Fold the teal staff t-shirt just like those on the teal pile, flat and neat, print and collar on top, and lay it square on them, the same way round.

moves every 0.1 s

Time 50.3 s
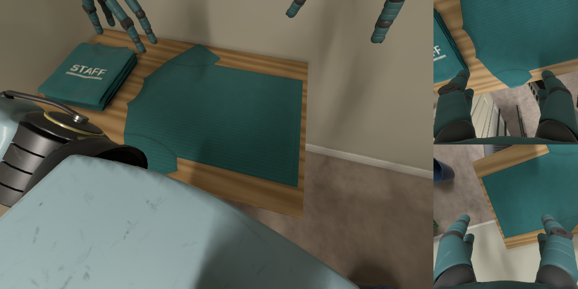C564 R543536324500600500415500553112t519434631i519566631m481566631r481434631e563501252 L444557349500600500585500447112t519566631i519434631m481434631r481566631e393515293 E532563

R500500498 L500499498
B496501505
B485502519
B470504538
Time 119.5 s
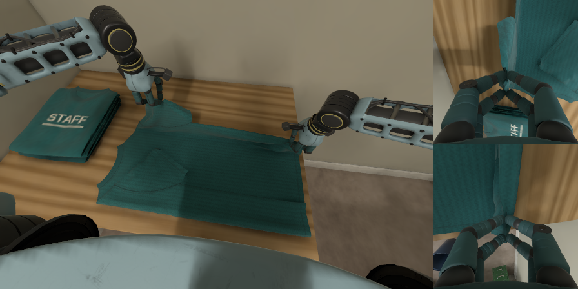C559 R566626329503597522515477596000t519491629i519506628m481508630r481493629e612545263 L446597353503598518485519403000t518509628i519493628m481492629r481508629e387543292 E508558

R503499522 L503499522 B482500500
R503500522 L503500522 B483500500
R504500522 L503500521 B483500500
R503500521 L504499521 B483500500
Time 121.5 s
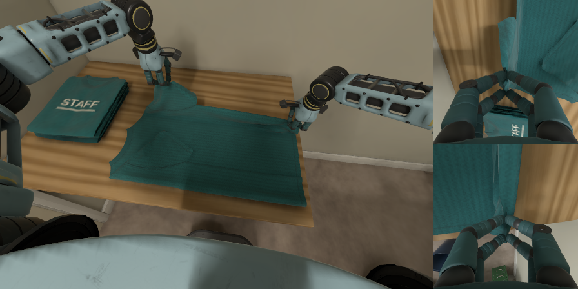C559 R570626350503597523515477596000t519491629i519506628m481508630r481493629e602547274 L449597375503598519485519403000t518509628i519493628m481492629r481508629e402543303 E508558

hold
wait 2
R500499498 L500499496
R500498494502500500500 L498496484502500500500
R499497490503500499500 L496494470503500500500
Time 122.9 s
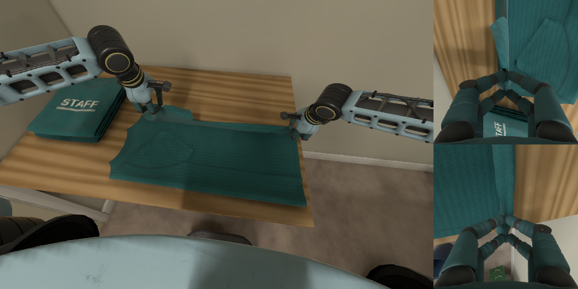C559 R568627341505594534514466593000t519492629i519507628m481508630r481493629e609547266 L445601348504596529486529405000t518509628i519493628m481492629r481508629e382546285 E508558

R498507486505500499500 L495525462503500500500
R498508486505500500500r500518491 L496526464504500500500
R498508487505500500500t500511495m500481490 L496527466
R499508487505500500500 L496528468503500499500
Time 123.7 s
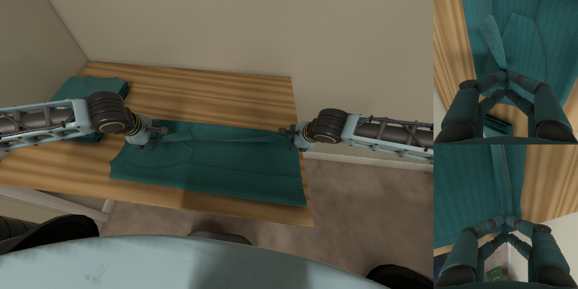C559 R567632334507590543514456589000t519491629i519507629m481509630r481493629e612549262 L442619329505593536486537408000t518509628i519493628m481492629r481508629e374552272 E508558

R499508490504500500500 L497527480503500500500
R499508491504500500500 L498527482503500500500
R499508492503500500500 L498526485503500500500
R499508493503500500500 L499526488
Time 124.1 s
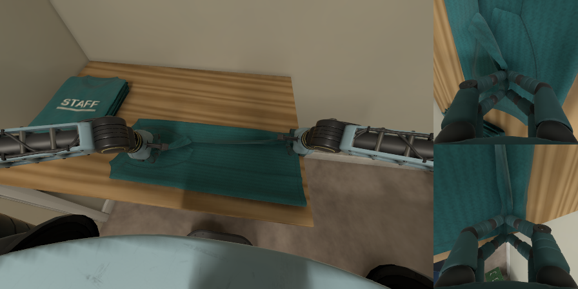C559 R567634332507588547513453587000t519492629i519507629m481509630r481493629e613551260 L441628323506592539486540409000t518509628i519493628m481492629r481508629e373553269 E508558

R499507494 L499524491502500499500i500515493
R499506494502500500500 L499521493502500499500
R500504496 L499514495
Lm500517491
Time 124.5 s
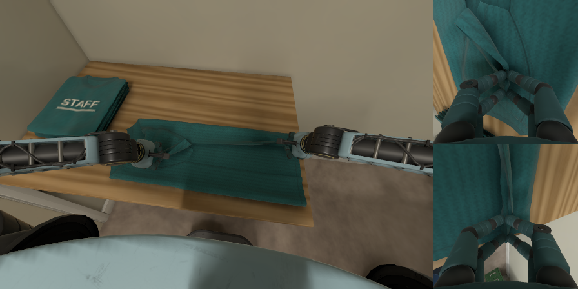C559 R567636330507587549513451586000t519492629i519507629m481509630r481493629e614552259 L441635321506591541486542410000t518509628i519494628m481492629r481508629e373555269 E508558

Lt500490496
hold
hold
Lr500483492
Lm500518491
hold
L500500500
Lr500483491
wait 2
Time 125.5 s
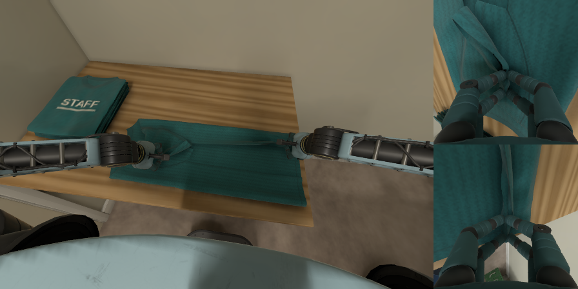C559 R567637330507587549513450586000t519492629i519507629m481509630r481493629e614552259 L441636321506591541486542410000t518509629i519493628m481491629r481508629e373555269 E508558

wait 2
R500500498 L499499497499500501500
R500500497 L499500496
R500500496 L498500494498500501500
R500500496 L498500494497500500500
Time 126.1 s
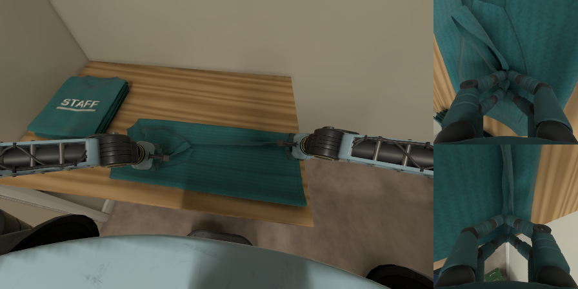C559 R567637330507587549513450586000t519492629i519507629m481509630r481493629e614552259 L440636320506591541486541410000t518509629i519493628m481491629r481508629e373555269 E508558

R501500496 L498500493497500500500
R501500496 L498500494497500500500
R501500496 L498500494497500501500
R500500496 L499500494497500501500
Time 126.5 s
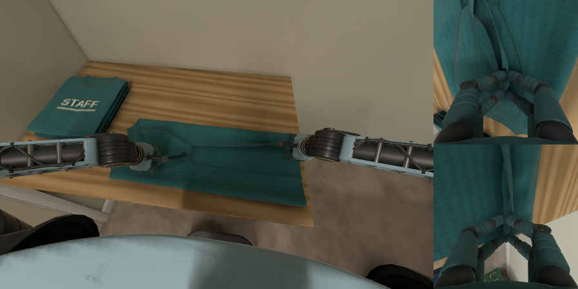C559 R567637329507587549513450586000t519492629i519507629m481509630r481493629e614553258 L440636318505593537486537408000t518509629i519494628m481491629r481508629e373555268 E508558

L499500495
hold
L500500498499500500500
hold
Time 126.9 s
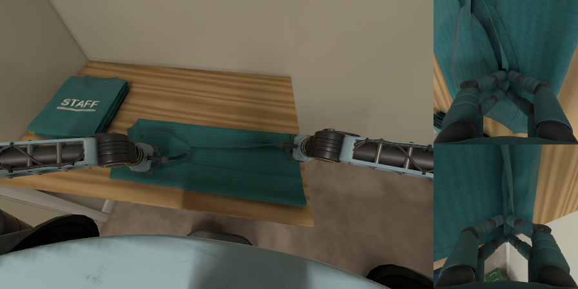C559 R567637328507587549513450586000t519492629i519507629m481509630r481493629e614553258 L439636317505593535486536408000t518509629i519494628m481491629r481508629e373555268 E508558

hold
hold
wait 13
R500499498m500481490r500517491 L500499498499500500500
R500499497498500500500t500510496i500485493m500482491r500516492 L500499498498500500500
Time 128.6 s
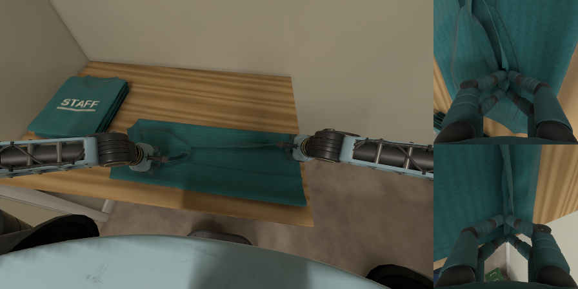C559 R567637328507587549513450586000t519492629i519507629m481509630r481493629e614553258 L439636317505594535486535407000t518509629i519494628m481491629r481508629e373555268 E508558

R500499496497500500500t500506498i500490496m500487494r500511495 L499499497496500500500t500493497i500510495m500513494r500488494
R500499496496500500500t500498501i500501500m500499499r500499500 L499499497496500501500t500501500i500499500m500501499r500500499
R500498497496500500500t500493502i500509502m500507501r500492502 L499499497496500501500t500507502i500491503m500493502r500508502
R500498497t500491501i500512502m500509501r500489502 L500498496496500501500t500511502i500487503m500489502r500512502e502497506
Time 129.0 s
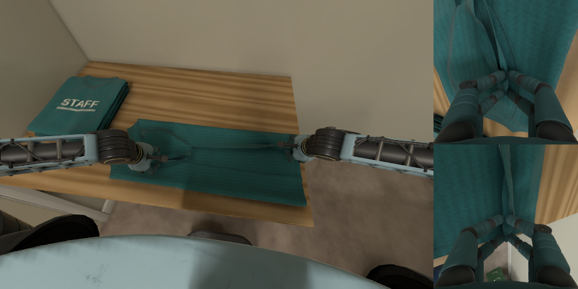C559 R567637327507589545513454588006t519488631i519510630m481511630r481490630e614552258 L439636316504595531485531406006t518512630i519490629m481489630r481511630e373555268 E508558

R500498497497500501500t500490501i500512502m500511501r500488502 L500498497496500500500t500510502i500487503m500488502r500512502
R500499496497500501500t500494500m500507501r500492501 L500498497495500500500i500491501
R500499496496500501500t500495500i500506500m500506500r500494500 L500499497495500501500t500504500i500494500m500495500r500505500
R499499496496500500500i500504500 L500499496495500501500i500497500
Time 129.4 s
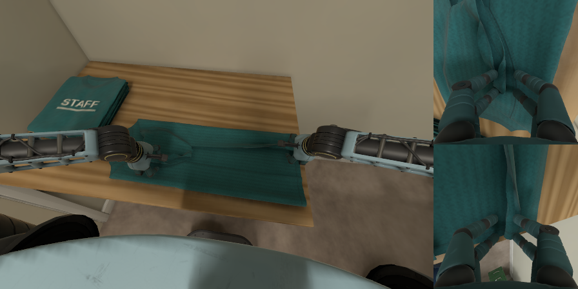C559 R567636326506590543514457589023t519480631i519519631m481520631r481480631e614551258 L439636316504596526485527405025t518520631i519479631m481479631r481521631e373554270 E508558

R499499494494500501500 L499499494494500501500
R499500491492500501500t500499500 L499499492492500501500m500499500r500501500
R499500489490500501500i500501500r500499500 L498499490490500501500
R499500488489500501500e498494505 L499499489490500502500
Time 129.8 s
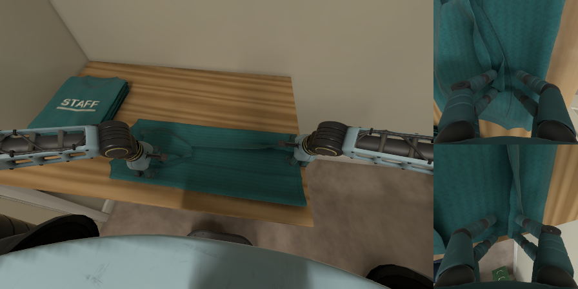C559 R566637324505594534514465593028t519478631i519522631m481522631r481478631e614551259 L439635313503598517485517403028t518522631i519478631m481478631r481522631e374554271 E508558

R498500488489500501500e498493506 L499499489489500502500
R498500488489500502500 L499499489489500502500i500499500m500499500
R498500488489500502500 L498499489489500502500
R498500488489500502500 L499499489489500501500
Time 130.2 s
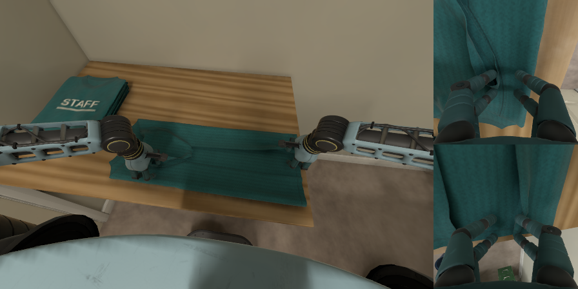C559 R566637320503597523515477596028t519478631i519522631m481522631r481478631e613549260 L438635309500600505485505401028t518522631i519478631m481477631r481522631e374554273 E508558

R499500488489500502500 L499500489489500501500
R499500488489500501500t500499500i500501500m500501500r500499500 L499500489489500501500t500501500r500501500
R499500489489500501500 L498500488489500502500
R498500488489500501500 L498499488489500502500
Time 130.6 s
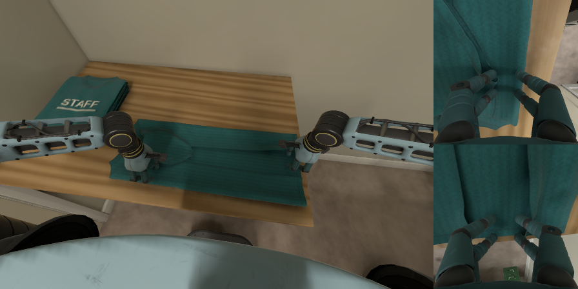C559 R565637316502599511515489598029t519477631i519523631m481523631r481477631e613549261 L438635306499600494485493401029t518523631i519477631m481477631r481523631e375554274 E508558

R498501488489500502500 L498499488489500502500
R498499488490500502500t500497500i500503500m500503500r500497500 L499498489490500501500t500503500i500497500m500497500r500503500
R499492489 L500491490490500501500
R499482490496500501500t500495500i500505500m500505500r500495500 L501483491491500501500t500505500i500495500m500495500r500505500
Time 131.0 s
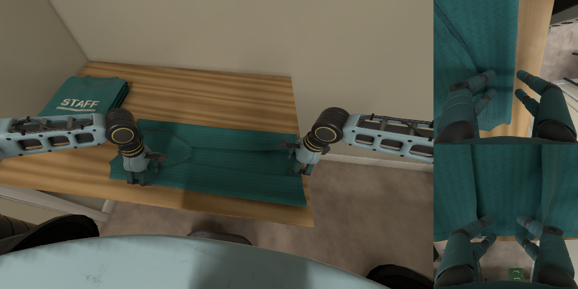C559 R565636312500600501515499599034t519475631i519525631m481525631r481475631e612549262 L437634302497598482485482403034t518525631i519475631m481475631r481525631e376554276 E508558

R499475491t500497500 L502476491492500501500t500503500
R498473492499499500500t500497500i500503500m500503500r500497500e502488495 L504475491493501501500t500503500i500496500m500497500r500503500
R495475501500494500500e497488503 L511477496496505500500i500498500m500498500r500502500
R490479511500487500500t500498500i500502500m500502500r500498500e492489512 L519480502499511499500t500502500i500498500m500498500r500502500
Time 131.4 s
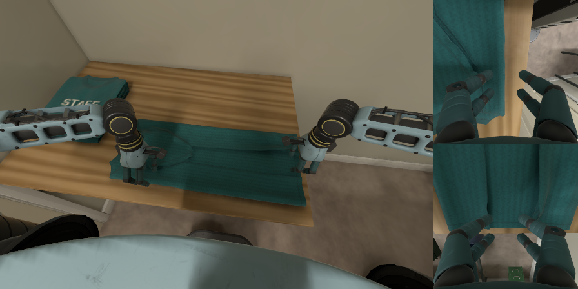C559 R564628311500600500512500599041t519471631i519528631m481528631r481472631e614546260 L439627300496597476483476405041t518529631i519472631m481472631r481528631e377552277 E508558

R487481519500482500500e487492519 L525483506502515497500
R486482523500480500500t500498500i500502500m500502500r500498500 L528484508503517496500t500502500i500498500m500498500r500502500
R485482524500479500500t500499500 L529484508504518496500
R484482523500479500500t500498500i500502500m500502500r500498500 L529484507504518496500i500498500m500498500r500502500e516492524
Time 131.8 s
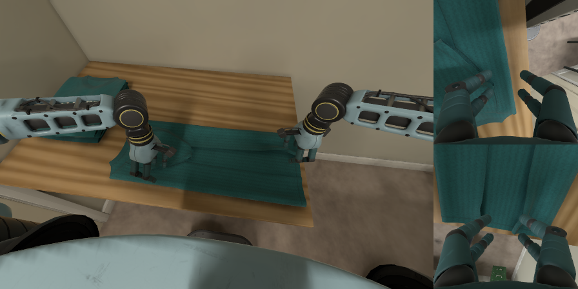C559 R560623317500600500493500600044t519470631i519530631m481530631r481470631e610543265 L446622302495598479467479408044t518530631i519470631m481470631r481530631e381551284 E508558

R484482523500479500500t500499500 L529483507504518496500
R485482524501479500500t500498500i500502500m500502500r500498500 L529484508504518496500t500502500i500498500m500498500r500502500
R485482524501479500500 L529484508504518496500
R485483524501479500500t500498500i500502500m500502500r500498500 L529484508504518495500i500498500m500498500r500502500
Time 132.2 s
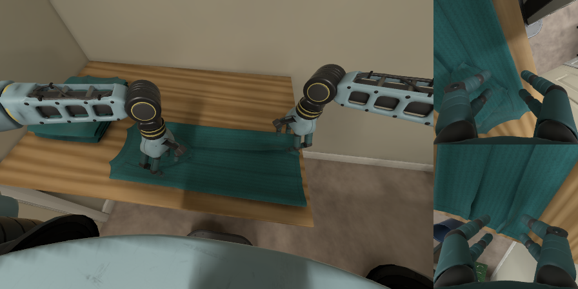C559 R554617326500600500468500595047t519468631i519532631m481531631r481468631e605541271 L457616306496599485446485417048t518532631i519468631m481469631r481532631e387548291 E508558

R485483523500479500500 L529484508504518495500
R485484522500480500500 L528485507504517496500
R489488516500485500500 L520489505503513497500
hold
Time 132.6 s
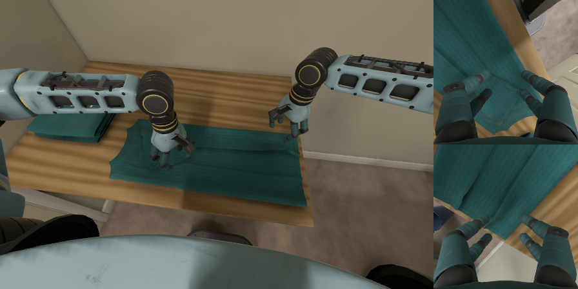C559 R550612333500600499449500586049t519467631i519533631m481532631r481467631e599540276 L465612308497599489432490427049t518532631i519467631m481468631r481532631e392547296 E508558

R498497502 L504497500
hold
hold
R500499499
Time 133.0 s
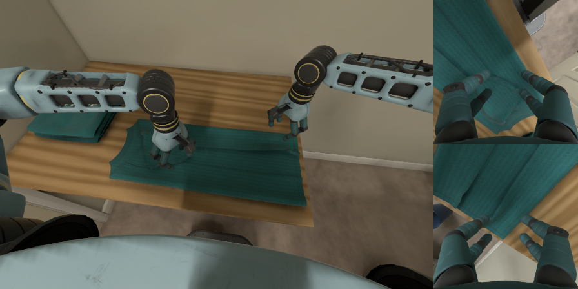C559 R550612333500600500448500585049t519467631i519533631m481532631r481467631e599540277 L466612308498599490431491428049t518532631i519467631m481468631r481533631e393547297 E508558

B500497500
B500488500
B500474500
B500460500
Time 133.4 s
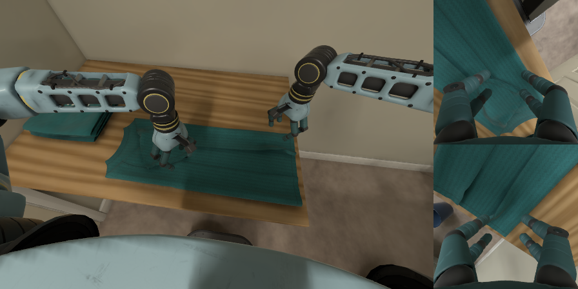C559 R551612333501600500448501585049t519467631i519533631m481533631r481467631e599540277 L467612308499599489431491428049t518532631i519467631m481468631r481533631e393547297 E508558

B500449500
B500441500
B500437500
B500436500
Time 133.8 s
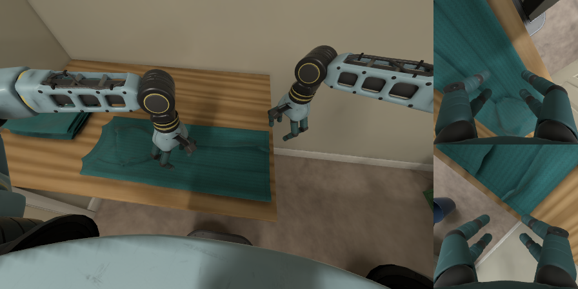C559 R550612333500600500448500585049t519467631i519533631m481533631r481467631e595540277 L465612308498599489431491428049t518532631i519467631m481468631r481533631e389547297 E508558

B500439500
B500444500
B500453500
B500465500
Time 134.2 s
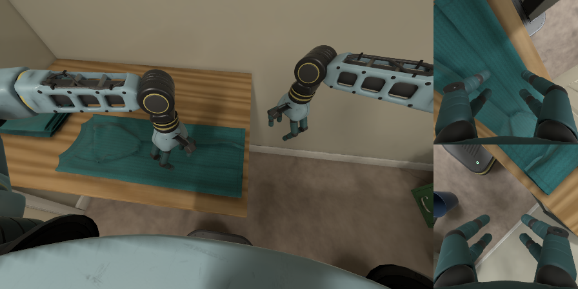C559 R549612334500600500448500585049t519467631i519533631m481533631r481467631e596540277 L465612308498599490431491428049t518532631i519467631m481468631r481533631e389547297 E508558

B500479500
hold
hold
hold
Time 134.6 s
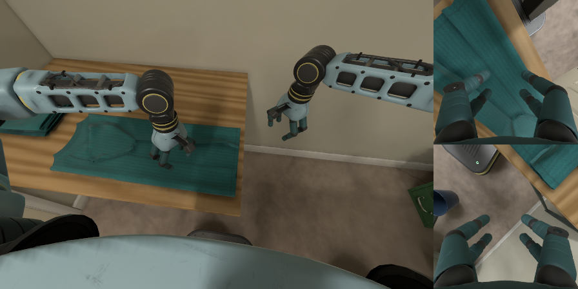C559 R550612334500600500448500585050t519467631i519533631m481533631r481467631e599540277 L465612308498599489431491428049t518532631i519467631m481468631r481533631e393547296 E508558

hold
hold
hold
L501499499
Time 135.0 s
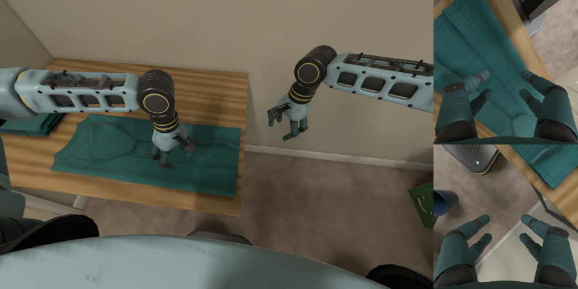C559 R550612334500600500448500585050t519467631i519533631m481533631r481467631e599540277 L465612308498599489431491428049t518532631i519467631m481468631r481533631e392547297 E508558

hold
hold
hold
hold
B500498500
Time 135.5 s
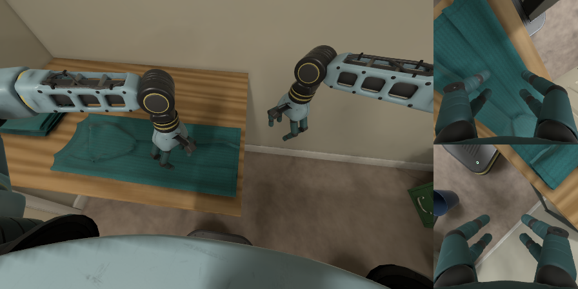C559 R550612334500600500448500585050t519467631i519533631m481533631r481467631e599540277 L466612308498599489431491428049t518532631i519467631m481468631r481533631e393547297 E508558

B500489500
B500473500
B500458500
B500449499
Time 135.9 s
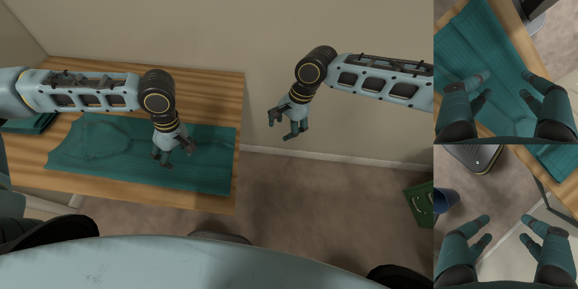C559 R551612333501600500448501585050t519467631i519533631m481533631r481467631e602540276 L467612308499599489431491428049t518532631i519467631m481468631r481533631e396547297 E508558

B500448499
B500454499
B500467500
B500485500
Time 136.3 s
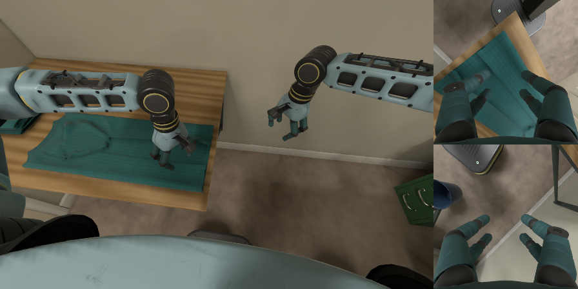C559 R549612334499600500448500585050t519467631i519533631m481533631r481467631e598540277 L465611308497599490431491428049t518532631i519467631m481468631r481533631e392547297 E508558

hold
hold
hold
hold
